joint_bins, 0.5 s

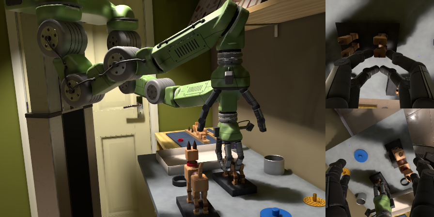R joints 4 23 80 11 118 150 -74, 598 -233 271, 0 0 -100, -99 -14 0, 126, tips 18 -74 147, 18 74 147, -18 74 147, -18 -74 147. L joints -25 16 51 33 136 124 -73, 557 -20 86, 0 1 -100, 57 -82 0, 22, tips 18 19 146, 18 -19 147, -18 -7 146, -18 7 146. Torso joints 670. Base. Camera 710 -972 436, -36 92 -16, 93 36 -5

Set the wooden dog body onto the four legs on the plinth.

128 128 128 128 128 128 128 255 128 128 128 128 128 128 128 128 128 128 128 128 132 119 160 124 108 159 108 130 128 146 128 128 110 128 128 104 129 128 153 129 128 128 128 128
